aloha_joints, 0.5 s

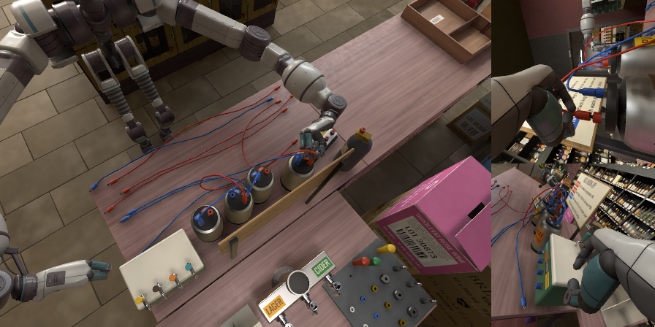R joints 125 49 -97 50 142 -71 -73, 908 -416 263, 10 22 -97, 40 88 24, 10, tips 24 36 133, 26 80 135, 8 54 93. L joints 97 43 -58 41 -13 72 31, 988 382 264, 81 -55 -22, 36 76 -54, 0, tips 16 -48 133, 28 -65 136, 9 -54 87. Torso joints 415. Base. Camera 1171 -105 1184, -31 27 -91, 58 82 4
[1.695, 0.750, -1.012, 0.708, -0.233, 1.249, 0.534, 0.00, 0.016, -0.048, 0.133, 0.028, -0.065, 0.136, 0.009, -0.054, 0.087, 2.175, 0.852, -1.688, 0.877, 2.481, -1.232, -1.269, 0.09, 0.024, 0.036, 0.133, 0.026, 0.080, 0.135, 0.008, 0.054, 0.093, 0.415, 0.000, 0.000, 0.000]

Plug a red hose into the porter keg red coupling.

[1.763, 0.750, -1.074, 0.688, -0.375, 1.307, 0.419, 0.00, 0.024, -0.052, 0.132, 0.028, -0.060, 0.133, 0.009, -0.054, 0.088, 2.175, 0.851, -1.688, 0.875, 2.481, -1.233, -1.269, 0.09, 0.024, 0.037, 0.133, 0.026, 0.081, 0.135, 0.008, 0.054, 0.093, 0.414, 0.000, 0.000, -0.001]
